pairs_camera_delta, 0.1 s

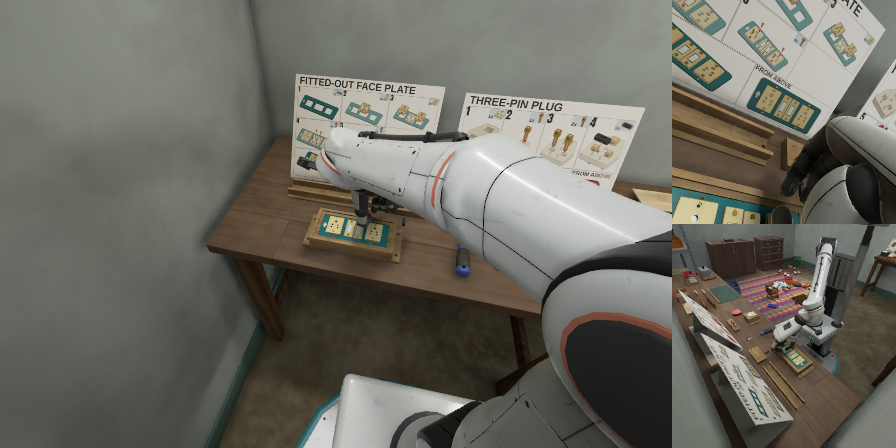R 92 -18 739, 6 70 72, 57 -61 55, 3, tips 24 49 155, 25 85 157, 9 61 105, -14 57 94, -31 55 84. Base. Camera 605, 0 -66 -75

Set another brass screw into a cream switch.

position x=+38 y=-15 z=+13 rotation rx=-3.3 ry=+3.2 rz=-2.2 grip=+1 thumb thumb_x=+0 thumb_y=+0 thumb_z=+0 index index_x=+0 index_y=+0 index_z=-1 middle middle_x=+0 middle_y=+0 middle_z=+0 ring ring_x=+0 ring_y=+0 ring_z=+0 little little_x=+0 little_y=+0 little_z=+0 | base forward=+0 left=+0 turn_left=+0.0
